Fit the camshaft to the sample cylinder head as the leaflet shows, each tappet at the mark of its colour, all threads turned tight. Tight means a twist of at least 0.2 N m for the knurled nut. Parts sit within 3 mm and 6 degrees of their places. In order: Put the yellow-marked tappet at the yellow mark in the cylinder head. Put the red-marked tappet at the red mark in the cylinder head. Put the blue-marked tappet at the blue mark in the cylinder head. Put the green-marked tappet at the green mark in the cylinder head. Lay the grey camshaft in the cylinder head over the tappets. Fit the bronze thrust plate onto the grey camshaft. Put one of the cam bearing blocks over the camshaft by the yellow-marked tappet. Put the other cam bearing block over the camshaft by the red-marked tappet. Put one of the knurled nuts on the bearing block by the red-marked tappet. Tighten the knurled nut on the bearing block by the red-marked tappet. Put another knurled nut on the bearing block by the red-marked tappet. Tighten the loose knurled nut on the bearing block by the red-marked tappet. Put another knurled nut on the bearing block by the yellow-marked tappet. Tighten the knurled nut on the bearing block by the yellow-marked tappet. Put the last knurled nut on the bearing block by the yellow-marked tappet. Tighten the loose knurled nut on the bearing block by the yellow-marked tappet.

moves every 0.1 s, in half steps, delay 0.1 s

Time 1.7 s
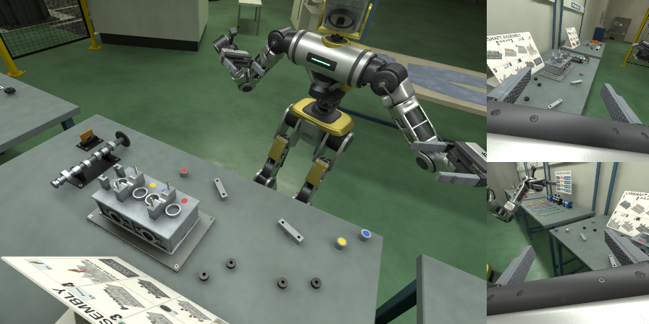C543 R514596471549510413416479450110e516645556 L611588357401507510511510599110e670628409

hold
B500500496
B500500486
B500500473
L498500500 B500500460
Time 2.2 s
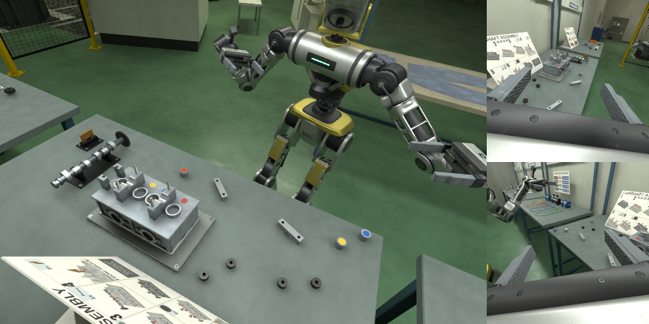C543 R513596473546510412415479452110e517645557 L607588357401507513514510599110e668628408

R500500502 B500500449
L498500501 B499500440
L498500501 B499500433
B500500429
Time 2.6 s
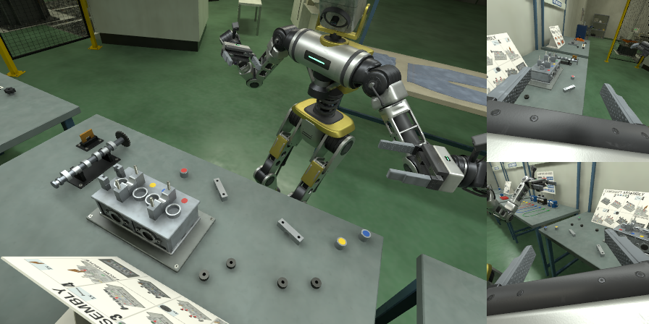C543 R510596488531510406408479467110e527645569 L583588357405507529530510595110e654628398

B500500427
B500500428
B499500432
B499500438
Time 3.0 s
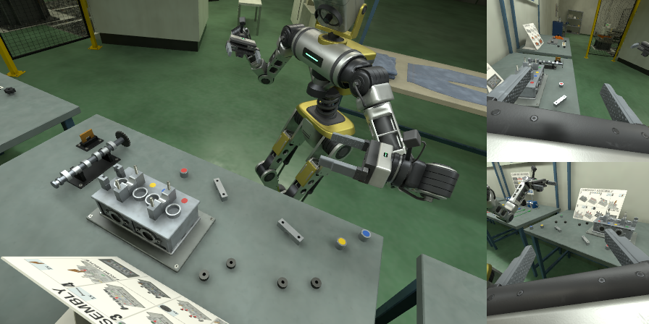C543 R510596507509510401403479489110e545645582 L551588364414507550550510586110e630628388

R500500500 B500500446
B500500456
B500500468
L502500499 B500500481
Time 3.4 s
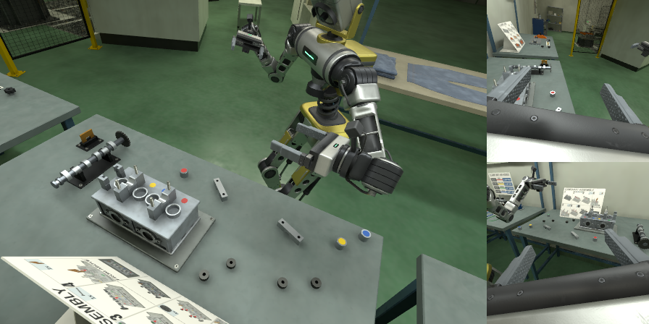C543 R513596521494510401402479504110e560645590 L531588373422507563563510577110e611628384

R500500498 B501500493
L502500499 B508500498
B519500497
L496502499 B530500494
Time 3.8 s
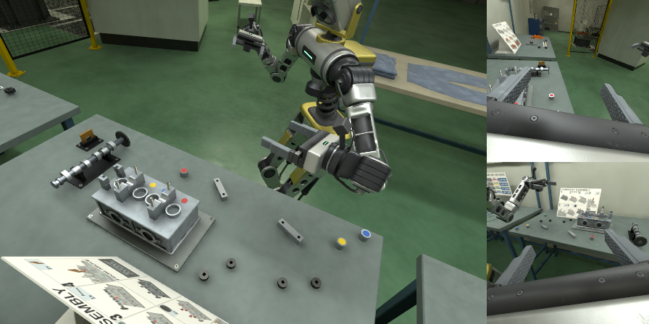C543 R512595522491510401402479506110e562645591 L527588374424506564565510576110e606628383

B541500492
B550500491
B556499489
B560499488
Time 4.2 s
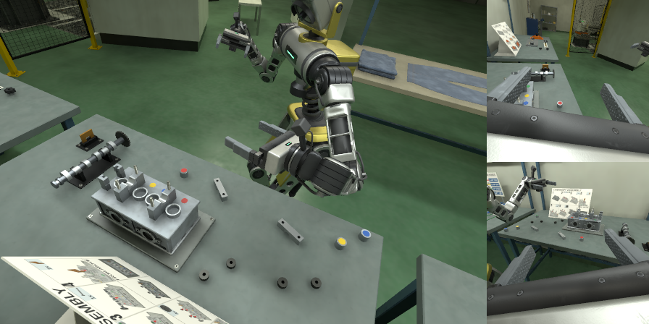C543 R493596520489510401403479509110e547645588 L504588371425507566567510574110e586628379

B563499488
B564499488
B562499488
R500500500 B557500489
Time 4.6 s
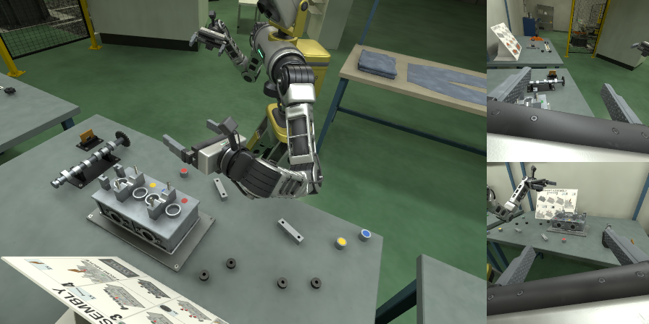C543 R466596518485510402403479513110e523645584 L472588369428507569569510571110e555628374

B551500490
B543500492
B533500494
B522500496
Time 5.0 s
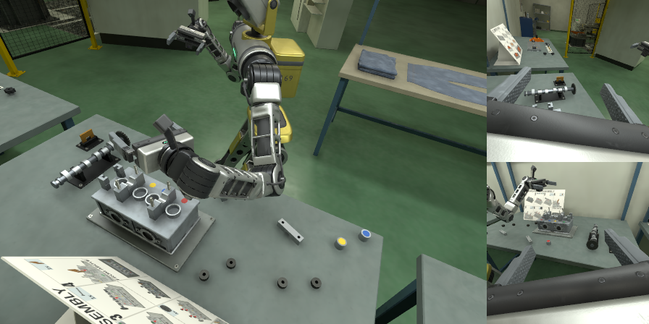C543 R445596518482510402403479515110e503645582 L447588368430507571571510569110e528628370

B511500498
B503500502
B501500509
B504500519
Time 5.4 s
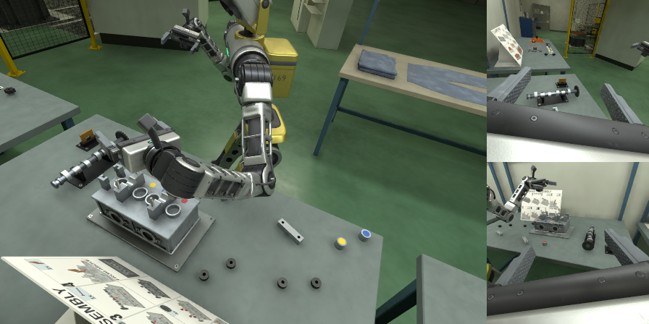C543 R441596517483510402403479515110e497645581 L443588368430507571571510569110e521628370

B507500529
L500502498 B509500538
R500500498 B510500546
B511500554
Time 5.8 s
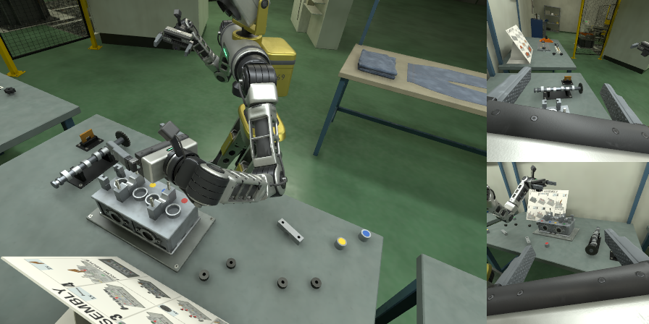C543 R436596508492510401402479506110e487645578 L452588360423507564564510576110e529628370

B513501561
B514501566
R499500498 L500500498 B515501571
B516501575
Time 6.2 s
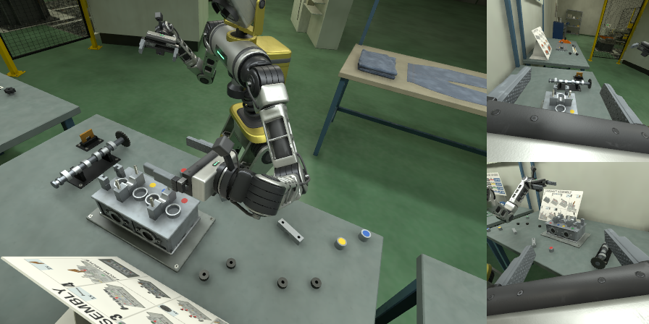C543 R427596490512510401403479487110e465645569 L472588347412507548548510587110e544628372

B516501577
B516501578
B516501579
B516501578
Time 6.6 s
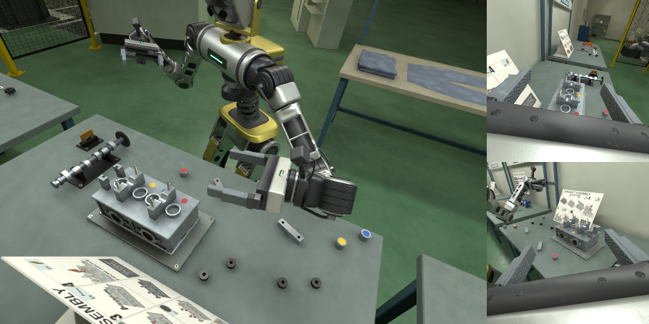C543 R422596465535510407409479464110e440645552 L500588338404507525526510596110e564628379

B516501576
B515501572
B514501567
B513501562
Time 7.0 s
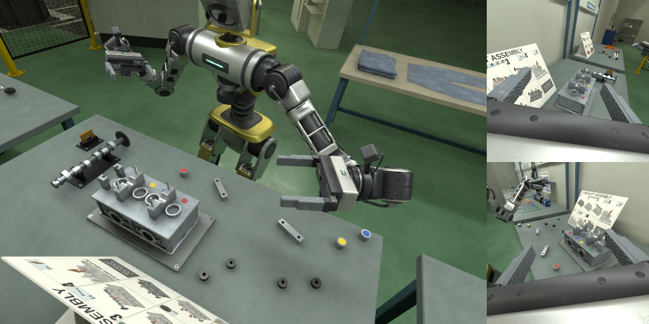C543 R423596441555510417420479444110e420645529 L528588335400507503503510599110e581628390

B512501556
B510501548
R500500502 B508500539
L498500501 B506500531
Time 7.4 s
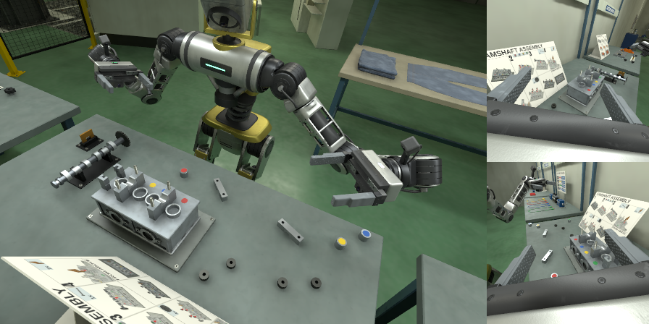C543 R427596424568510428430479431110e409645509 L548588337401507486487510599110e592628401

B505500522
L498500500 B503500513
R500500502 L499500498
hold
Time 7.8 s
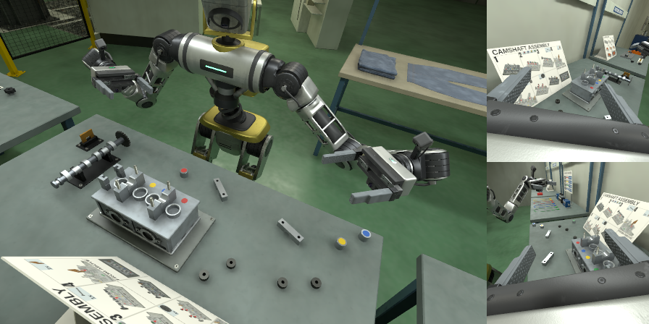C543 R429596419572510432434479427110e405645501 L554588338402507480481510598110e596628406

hold
hold
hold
Le488508491
Le470518479
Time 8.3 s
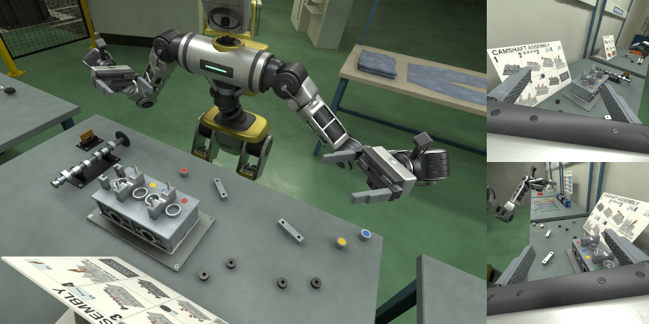C543 R428596419572510431434479428110e406645501 L554588338402507481481510598110e596628405

Le462522470
Le458520470
Le458516470
Le463510473
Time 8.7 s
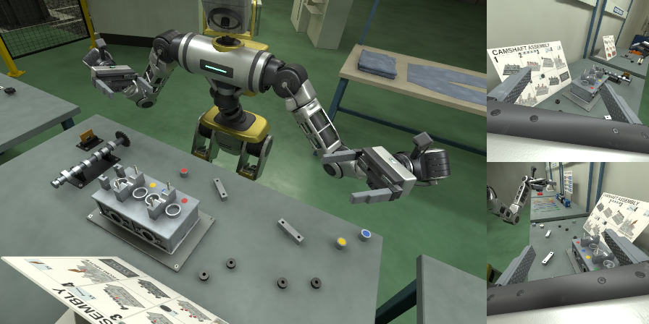C543 R428596419572510431434479428110e406645501 L554588338402507481481510598110e588632400

hold
hold
hold
B500500497
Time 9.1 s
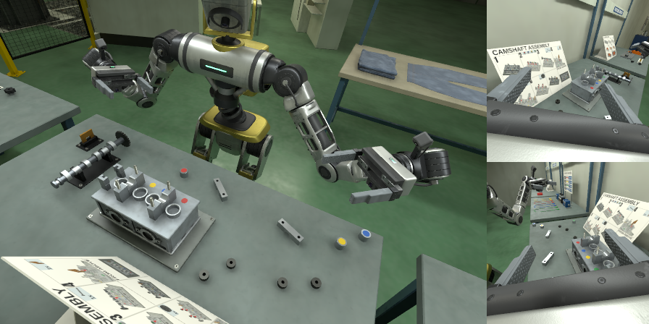C543 R428596419572510432434479428110e406645501 L554588338402507481481510598110e583633396

B498500486
B495500469
R500500502 L498500501 B493500454
B493500449
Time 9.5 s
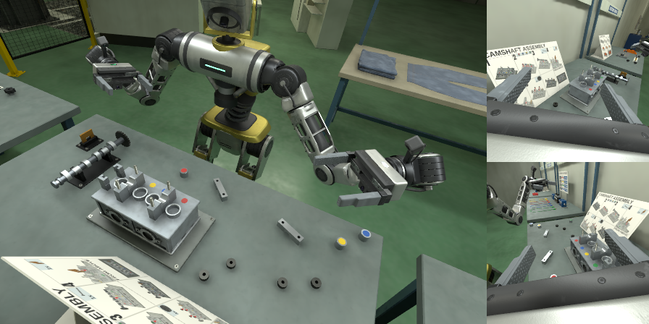C543 R426596425568510427430479432110e408645506 L546588336401507487488510599110e580633393

B493500455
R500500500 B495500470
B498501488
R500500498 L502500499
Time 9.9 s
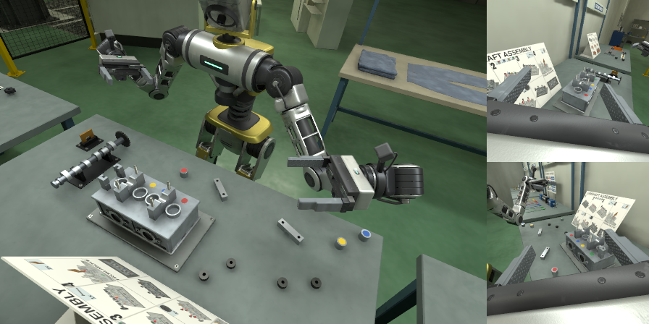C543 R422596437558510419422479441110e415645521 L531588334400507499500510599110e571633386

hold
hold
hold
hold
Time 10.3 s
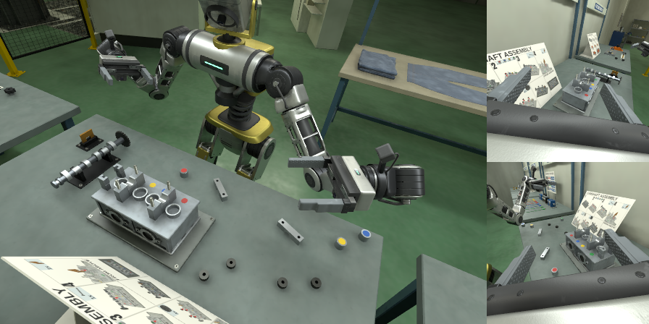C543 R423596436559510420422479441110e415645520 L532588334400507499499510599110e571633385

hold
B500500504
B499500514
B498500528
L504500501 B497500541
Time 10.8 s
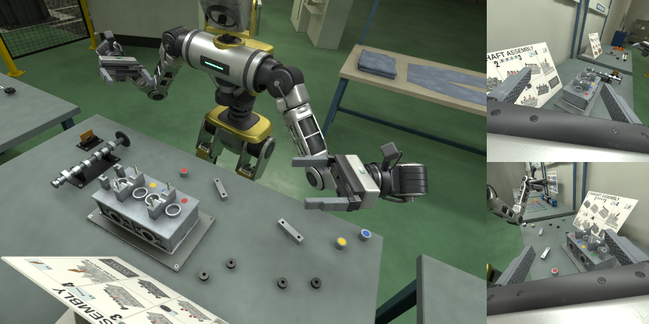C543 R424596434561510421424479438110e414645519 L536588335400507496496510599110e573633387

R502500499 B496500552
B495500561
B495500568
L502500500 B495499571
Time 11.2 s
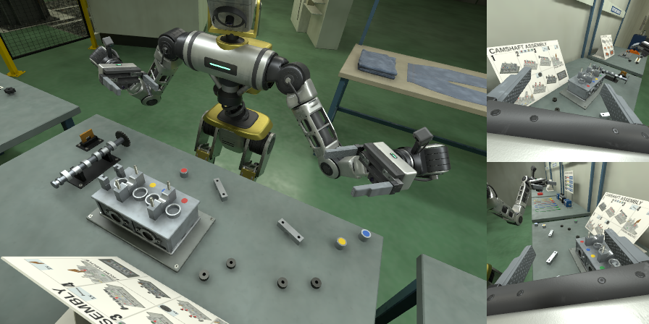C543 R433596423574510433436479426110e409645507 L560588345403507479479510597110e586633400

B495499572
B495500570
B495500566
B495500559
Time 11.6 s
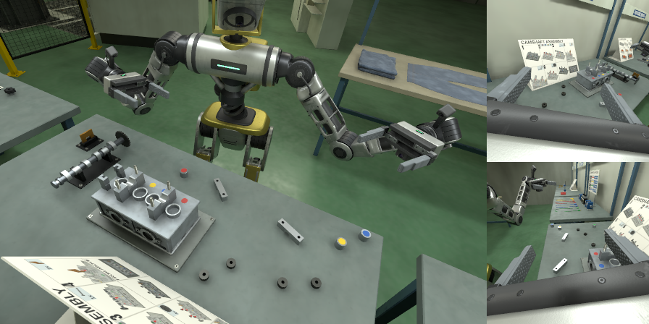C543 R446596411586510451453479414110e405645487 L588588363410507458459510590110e601633423

B496500549
L498500500 B497500538
R498500500 B499500525
L497500497 B499500511
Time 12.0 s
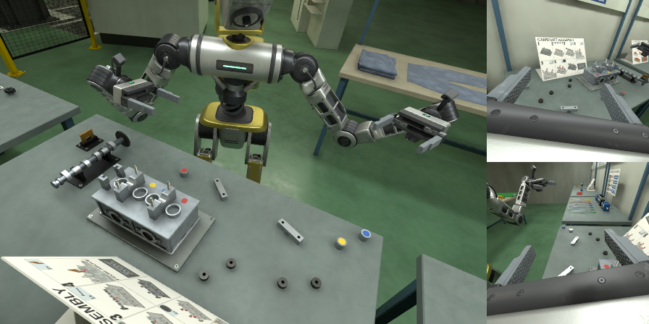C543 R457596406592510463466479408110e405645474 L603588377416507446446510584110e608633441

B494500496
B482500481
B468501467
R499498506 L497496503 B455501456
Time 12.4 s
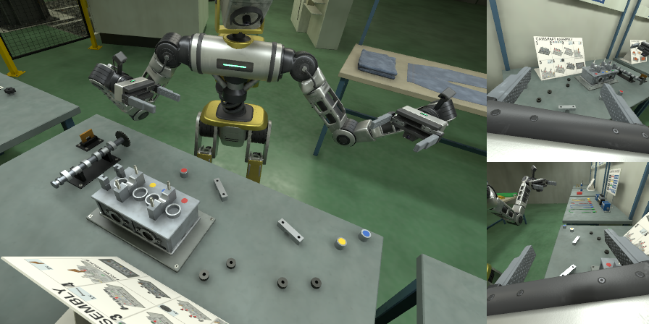C543 R455596412591510461463479409110e405645478 L600588379415507448449510585110e608633444

B447502448
B443503444
R500500502 B443503444
B448503448
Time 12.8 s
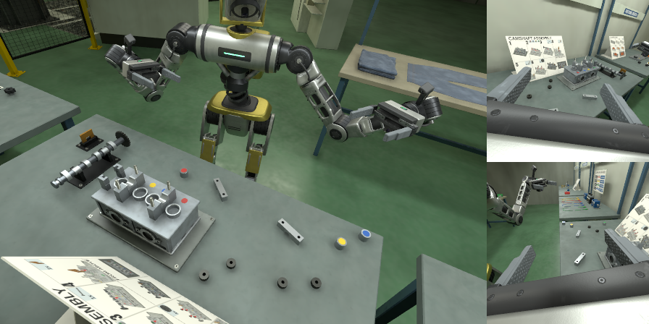C543 R448596444584510446449479417110e409645515 L586588388407507463463510592110e605633450

B457502456
R501500496 B469501468
B483501482
L500502498 B498500493
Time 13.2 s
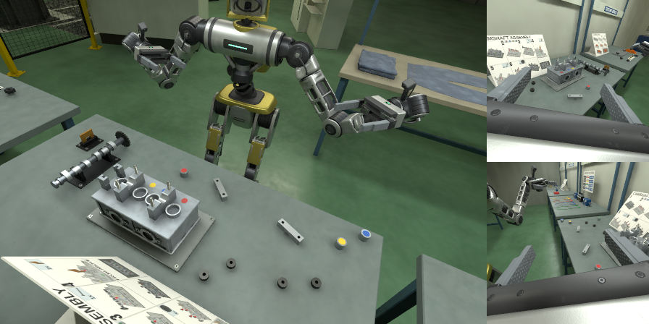C543 R446596469577510436439479423110e418645547 L577588397404507474475510596110e603633456

R501502494 L503504497 B513500493
B528500485
B540499476
B550498470
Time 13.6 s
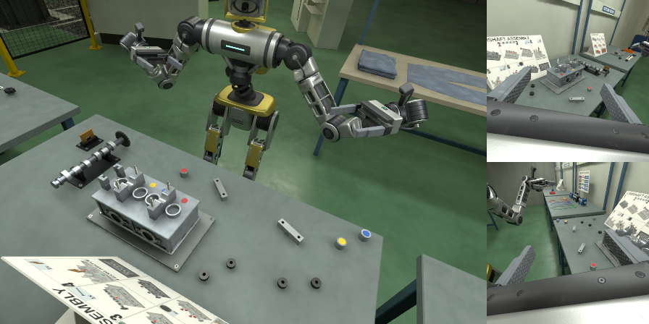C543 R442596464574510434436479426110e417645546 L570588387403506477478510597110e599633449

L496500499 B556498466
R498500500 B558498465
B555498466
L500498500 B549499469
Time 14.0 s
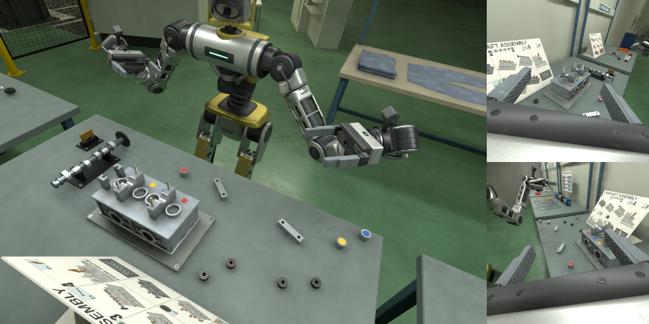C543 R425596449567510426429479433110e409645534 L544588359401507488489510599110e580633419

B540499475
B529499483
L503498503 B514500491
hold
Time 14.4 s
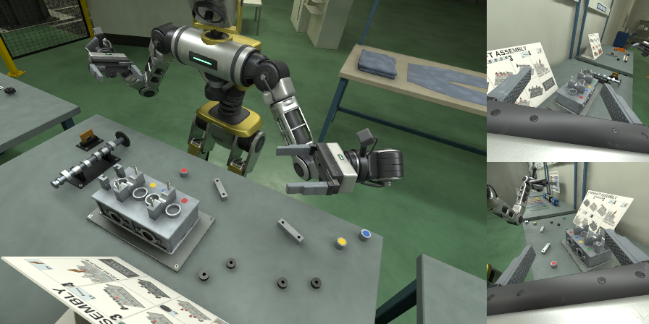C543 R413596440562510422425479438110e403645525 L526588342400507495495510599110e564633397

hold
L501500502
hold
hold
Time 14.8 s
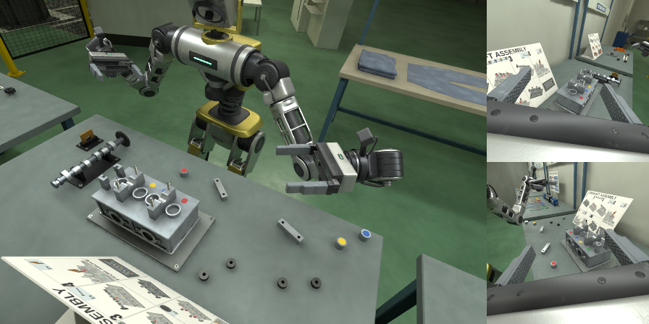C543 R414596441562510422425479438110e403645525 L526588343400507495495510599110e564633396

hold
R500498500 L500498500
R500488500e500488500 L500488500e500488500
R500472500e500472500 L500472500e500472500
R500458500e498460500 L500458500e500460498
R500452500e494456499 L500452500e502456499
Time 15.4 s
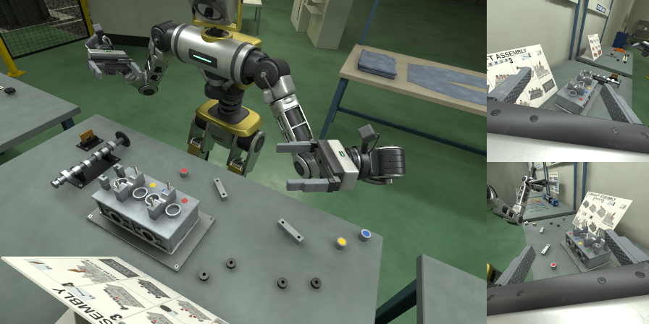C543 R413592441562510422425479438110e402642525 L526585343400507495495510599110e564630396

R500454500e496456499 L500454500e502456499
R500464500e504462501 L500464500e500462502
R500480500e512472503 L500480500e497474503
R500494500 L500494500
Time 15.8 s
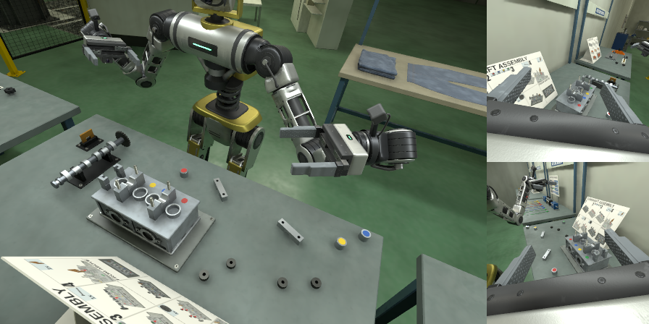C543 R413583441562510422425479438110e402632525 L526575343400507495495510599110e564620395

hold
hold
hold
hold
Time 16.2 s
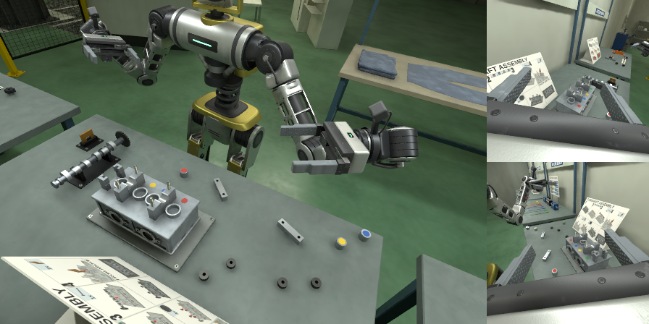C543 R413582441562510422425479438110e403631525 L526574343400507495495510599110e564619396

B501500505
B505500520
L502500500 B511500536
R501500496 B514501544
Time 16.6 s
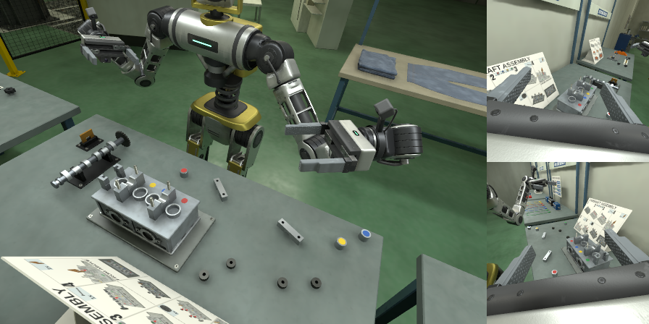C543 R414582437565510424427479435110e401631522 L531574343401507491491510599110e565619397

L500502498 B512501541
B508500526
hold
R497500503 L496498501
